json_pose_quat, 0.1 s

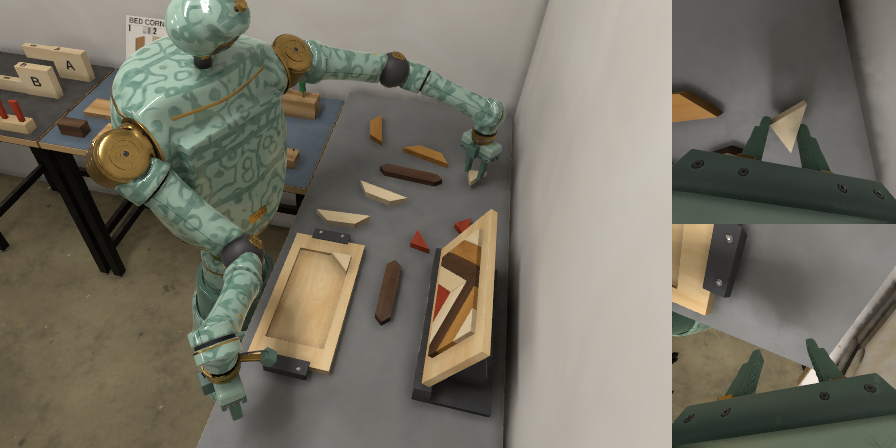R 426 -362 95, -1 -1 -100, 89 -45 -1, 60. L 448 607 42, 1 -1 -100, 97 -23 1, 38. Base. Camera 867 -592 1063, -43 54 -72, 78 62 0
{"right": {"position": [0.426, -0.362, 0.095], "rotation": [0.001, -0.852, -0.524, 0.007], "gripper": 0.060}, "left": {"position": [0.448, 0.607, 0.042], "rotation": [0.006, 0.785, 0.620, 0.000], "gripper": 0.038}, "base": [0.000, 0.000, 0.000]}

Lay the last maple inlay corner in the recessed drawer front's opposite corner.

{"right": {"position": [0.426, -0.363, 0.095]}, "left": {"position": [0.448, 0.597, 0.070], "rotation": [0.005, 0.797, 0.604, 0.000], "gripper": 0.032}}
